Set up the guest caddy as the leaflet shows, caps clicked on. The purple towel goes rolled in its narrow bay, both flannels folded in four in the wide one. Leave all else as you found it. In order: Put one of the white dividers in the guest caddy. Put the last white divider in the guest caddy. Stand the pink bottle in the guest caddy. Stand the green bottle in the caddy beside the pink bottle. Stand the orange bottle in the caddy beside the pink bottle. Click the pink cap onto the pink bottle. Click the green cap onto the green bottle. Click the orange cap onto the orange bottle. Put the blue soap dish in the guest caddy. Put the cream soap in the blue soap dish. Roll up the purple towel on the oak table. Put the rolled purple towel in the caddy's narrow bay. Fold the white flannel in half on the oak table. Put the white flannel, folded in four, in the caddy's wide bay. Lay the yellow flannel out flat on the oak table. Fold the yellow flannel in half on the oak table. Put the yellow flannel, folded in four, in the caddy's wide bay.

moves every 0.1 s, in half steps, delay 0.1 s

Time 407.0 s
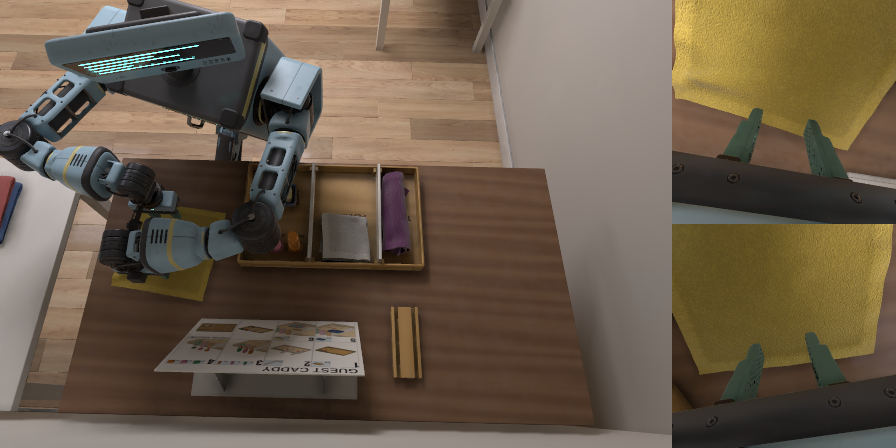C567 R384774371500600500400500509046e311720395 L381775331500600500600500491047e457716340

R504500504 L497500503499506501500
L499500501
R500500500 L500500500500500500500
hold
L500502500
R500504500 L499504501
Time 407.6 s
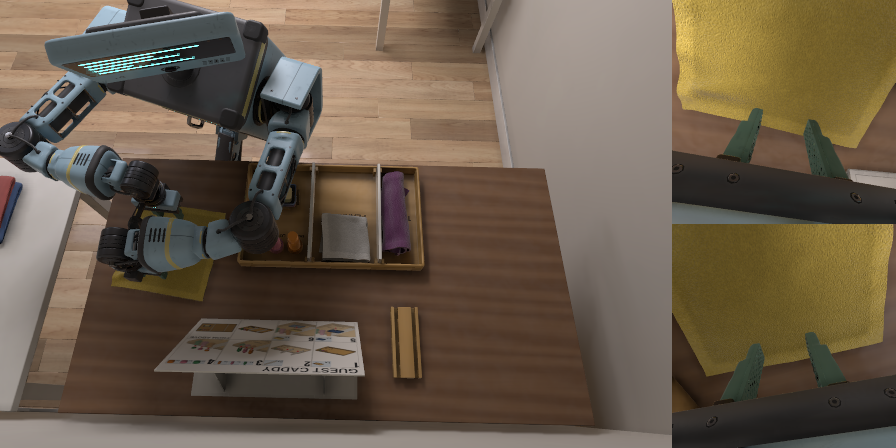C567 R385775372500600500401500513046e312720395 L380775332500600500599500487047e457716340

R501510501 L499508504
R501516501 L500516506e500502500
R501522501 L499524507500502500500e497504500
R501526501500502500500 L498526509
R503526503e504506498 L498528511
